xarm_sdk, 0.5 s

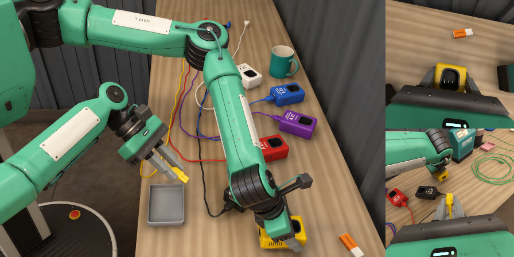R 524 243 165, 75 20 -63, 26 -97 0, 18. L 772 377 29, 40 38 -83, 69 -72 0, 65. Camera 928 -131 795, -50 54 -68, 73 68 0
right.set_servo_cartesian([523.6, 242.5, 164.7, 179.9, -50.9, 15.1])
right.set_gripper_position(140)
left.set_servo_cartesian([771.7, 377.3, 28.9, -179.8, -33.4, 43.7])
left.set_gripper_position(502)

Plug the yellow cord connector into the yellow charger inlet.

right.set_servo_cartesian([523.0, 242.4, 165.1, 179.9, -50.9, 15.1])
right.set_gripper_position(1)
left.set_servo_cartesian([737.3, 345.4, 75.5, -179.9, -25.5, 34.8])
left.set_gripper_position(425)
